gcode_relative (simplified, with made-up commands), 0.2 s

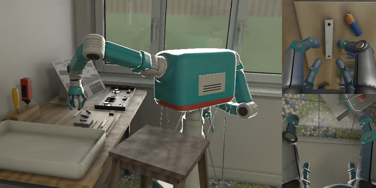R 152 -253 553, -2 2 -100, 99 13 -2, 126, tips 0 -73 123, 72 0 123, 0 72 123, -72 0 123. L 308 582 787, 0 -1 -100, 8 -100 1, 45, tips 0 29 123, 29 0 123, 0 -29 124, -29 0 123. Base. Camera -1072 1027 1291, 81 -51 -29, -52 -85 3

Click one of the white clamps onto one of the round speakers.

T2 G91 G1 X-0.4 Y0.7 Z-0.1 A0.0 B0.0 C0.0 S45.5
